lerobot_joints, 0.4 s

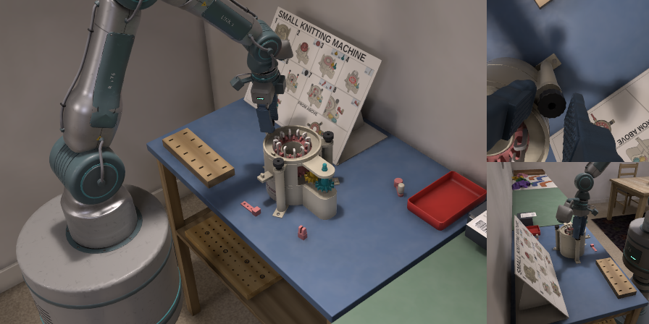R joints 2 20 117 11 35 42, 530 8 166, 15 11 -98, 78 60 18, 32. Torso joints 145. Base. Camera -309 -1098 1160, 43 64 -63, 79 -61 -8
{"j1.pos": 2.3, "j2.pos": 20.1, "j3.pos": 116.9, "j4.pos": 11.4, "j5.pos": 35.1, "j6.pos": 41.5, "grip.pos": 36, "t1.pos": 145.2, "forward.pos": 0.0, "left.pos": 0.0, "turn_left.pos": 0.0}

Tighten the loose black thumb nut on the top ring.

{"j1.pos": 3.5, "j2.pos": 22.9, "j3.pos": 112.4, "j4.pos": 14.6, "j5.pos": 46.3, "j6.pos": -14.9, "grip.pos": 36, "t1.pos": 145.2, "forward.pos": 0.0, "left.pos": 0.0, "turn_left.pos": 0.0}
